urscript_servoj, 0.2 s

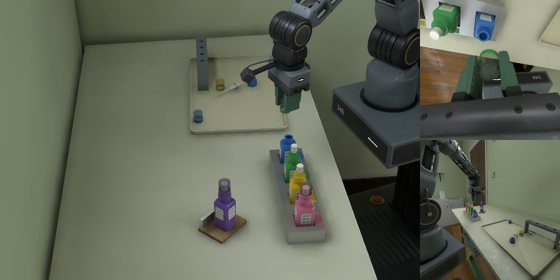R joints -20 11 104 -1 65 14, 448 142 193, -1 -1 -100, 12 -99 1, 25. Torso joints 408. Base. Camera 1086 1373 1082, -27 -76 -58, -93 36 -3
servoj([-0.3540, 0.1931, 1.8209, -0.0104, 1.1395, 0.2427])
rq_move(187)
set_torso([0.408])
set_base([0.000, 0.000, 0.0000])

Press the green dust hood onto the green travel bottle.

servoj([-0.4592, 0.2907, 1.7143, -0.0025, 1.1431, 0.1520])
rq_move(255)
set_base([0.000, 0.000, 0.0003])
